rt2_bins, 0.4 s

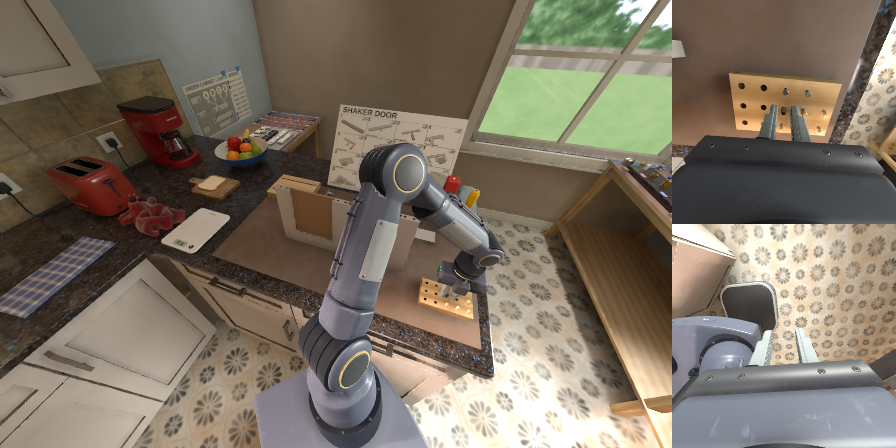R 202 -331 1125, -1 0 -100, 0 -100 0, 32. L 454 233 964, 0 0 -100, 71 -71 0, 18. Base. Head 65 45. Camera 6 74 1594, 30 64 -70, 91 -42 0

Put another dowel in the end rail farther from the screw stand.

0 128 128 128 128 128 128 180 128 128 127 128 128 128 255 128 128 128 128 128
